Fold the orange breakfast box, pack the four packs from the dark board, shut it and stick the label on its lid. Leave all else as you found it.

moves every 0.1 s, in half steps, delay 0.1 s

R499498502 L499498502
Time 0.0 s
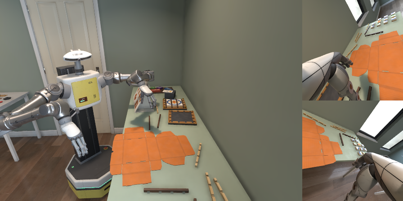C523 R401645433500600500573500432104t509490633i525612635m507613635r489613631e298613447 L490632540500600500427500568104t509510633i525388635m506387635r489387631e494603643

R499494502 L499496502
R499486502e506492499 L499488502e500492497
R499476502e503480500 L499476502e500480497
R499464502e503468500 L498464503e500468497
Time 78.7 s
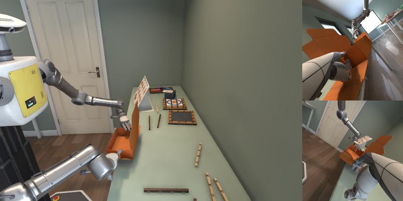C523 R448666414501597524503476597066t512510634i525592636m506592635r481656605e390602316 L448690530525586455469551580054t529409595i525344603m504334610r480339600e353625565

R513472544 Lt500500501
R526478533 Lt500500502
R537484524 Lt500500501
R539488525 Lt500500499
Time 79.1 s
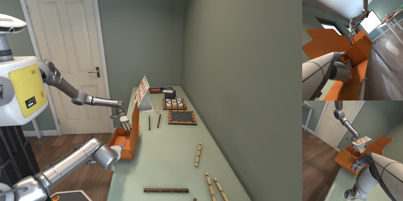C523 R452661422501597524503476597066t512510634i525592636m506592635r481656605e396603321 L448690530525586455469551580054t529409596i526344603m504334610r480339600e353625565

R529494528 Lt500500498
R515496535
R503498544
R491496550496502499500 Lt500500501
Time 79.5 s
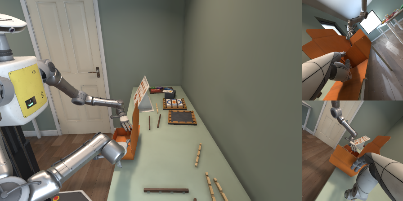C523 R457660429501597524503476597066t512510634i525592636m506592635r481656605e401604327 L448690530525585455469552580054t529409594i526344603m504334610r480339600e353625565

R480492549490508500500 Lt500500502
R472484554482512502500
R472480556472514502500 Lt500500499
R481484565469512502500
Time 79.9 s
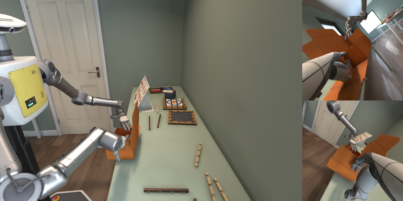C523 R453658440500599512511488599066t512510634i525592636m506592635r481656605e406608336 L448690530525586455469551580054t529409596i525344603m504334610r480339600e353625565

R494498571476508500500
R500512569486502500500
R503526558 Lt500500501
R502536543i500503500m500502500 Lt500500502
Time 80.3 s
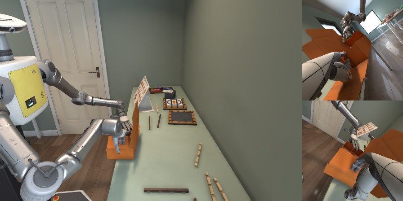C523 R453660453500600499514501599063t512510634i525587635m506591635r481656605e413611350 L448690530525585455469552580054t529409595i526344603m504334610r480339600e353625565

R499544526m500502500
R497540510i500505500 Lt500500499
R497526500
hold
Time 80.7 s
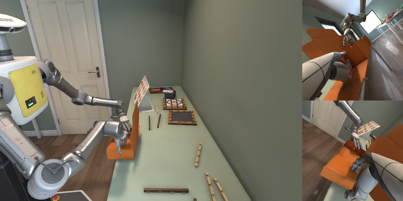C523 R453666457500600500514500599065t512509634i525591635m506590634r481656605e412614354 L448690530525585455469552580054t529409595i526344603m504334610r480339600e353625565

hold
Lt500500501
R500508497t501504500i500497500m500498501r507454526 Lt500500502
R503512500499496502500t501507500i500495500m500496501r507452526
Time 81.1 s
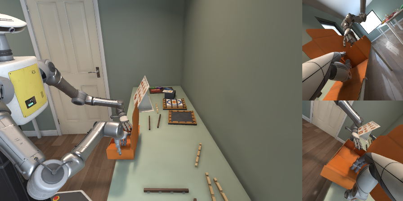C523 R453666457501600500514500599064t512510634i525591635m506590634r483645615e412615354 L448690531525585455469552580054t529409596i526344603m504334610r480339600e353625565

R504516501499494502500t501507500i500495500r505463516 Lt500500499
R504518501499494502500t501507500i500495500m500496501
R502518501t501506500i500495500m500496501r501494500
R500518503i500495500r500495500
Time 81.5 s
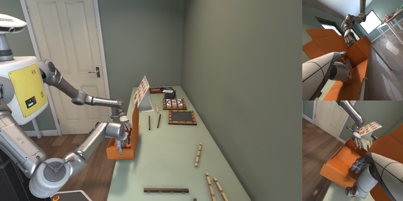C523 R453669458500600500510500599050t513518634i525585635m506584634r488608631e413614355 L448690531525585455469552580054t529409595i526343603m504334610r480339600e353625565

R499516502i500495500m500502501r500495500 Lt500500501
R499518502t500502500i500495500r500494500 Lt500500502i503502502r499502503
R499520502i501500500r500494500
R499526502t500502500i500501500r500494500 Lt500500499r500503504
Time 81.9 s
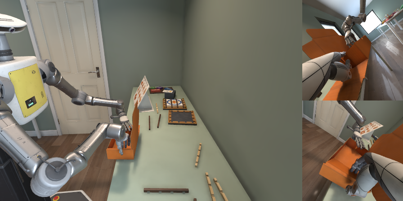C523 R454672460500600500510500599044t514522634i525579635m506585635r489601631e413615357 L448690531525585454469552580054t529409596i526344603m504334610r480339599e353625565

R500528500t500502500r500494500 Li503501501
R500530497t500502500r500494500
R499528494t500502500r500495500
R499528492t500502500r500495500 Lt500500501r499502503
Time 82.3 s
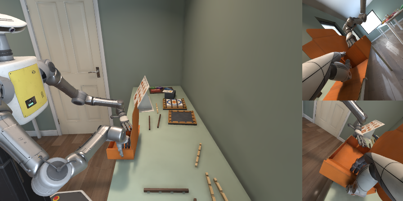C523 R454677460500600500510500599043t514524634i525582635m506585635r489592631e411617359 L448690531525585454469552580054t529409595i526344603m504334610r481339600e353625565

R498524489t500502500i501500500r500495500 Lt500500502
R498518489t500503500i501500500r500495500 Lr499503504
R500510490i500499500r500495500 Lt500500499r499504505
R499504492t500503500i499500500r500495500
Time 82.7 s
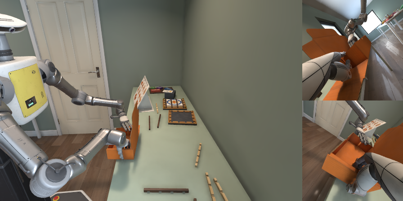C523 R453681459500600500510500599041t515527634i526583635m506585635r489587631e410618359 L448690531525585454469552580054t529409597i526344603m504334610r481339600e353625565

R499500492r500495500 Lr499503503
R499500492t500503500r500495500
R500500493r500501500 Lt500500501r499502502
R499498494t500503500r500501500 Lt500501502r499501501
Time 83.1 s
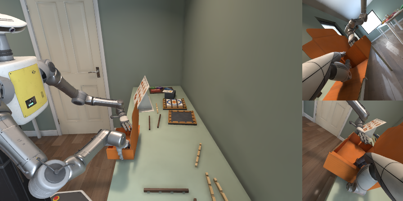C523 R453682457500600500510501599039t515530634i525583635m506585635r489583631e410618358 L448690531525585454469552580054t529409595i526343603m504334610r480340601e353625565

Rt500503500 Li502502502
Lt500500498
Rt500502500i500499500 Lt500500498r500501502
Rt500502500
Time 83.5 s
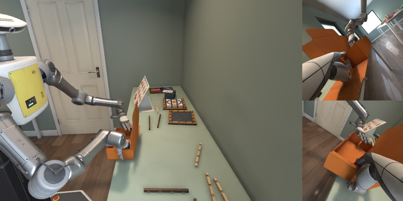C523 R453681457500600499510501599036t516533634i525584636m506586635r489585631e410618357 L448690531525585454469552580054t529410595i525343603m504334610r480340600e353625565

Lr500502503
Rt500502500i500499500 Lt500500501
Rt500502500 Lt500500502
Rt500502500 Lt500500501
Rt500502500 Lt500500499
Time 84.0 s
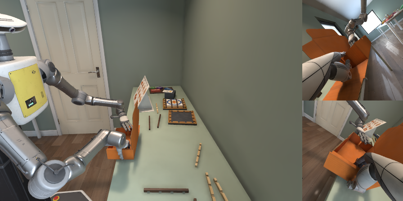C523 R453681457500600499510501599033t516536634i525584636m506586635r489585631e410618357 L448690531525585454469552580055t529410596i525344603m504334610r480339600e353625565

Rt500502500
Rt500502500
Rt500502500
Rt500502500 Lt500500501
Rt500502499i500497500m500499500 Lt500500502
Rt502518493i499488498m500494499r500497500 Lt500500501
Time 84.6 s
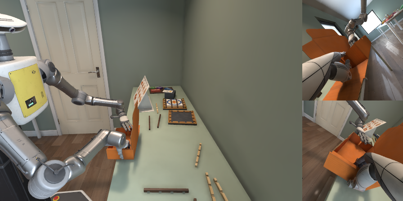C523 R453681457500600499510501599031t516538634i525584636m506586635r489585631e410618357 L448690531525585454469552580054t529410595i525344603m504334610r480339600e353625565

Rt504532484i499479495m500489497r500495499 Lt500500499
Rt505537480i498477494m500488497r500494499
Rt503529484r500494499
Rt501522488i499484495m500495499r500495500
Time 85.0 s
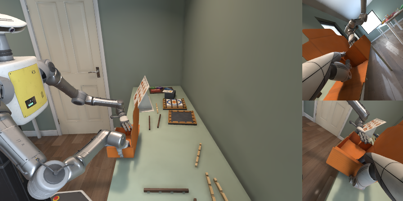C523 R453682456500600499511501599005t519553629i524572633m506575633r489579631e410618357 L448690530525585454470552580054t529410595i525344604m504334610r481339600e353625565

Rt501522488i499483495m500495499r500495500 Lt500500501
Rt501523487m500494499r500496500 Lt500500502
Rt501524487i498482495r500495499 L497508498504500501500t500500501i502501501
Rt500525486m500493498 L493492500503498502500t500500499
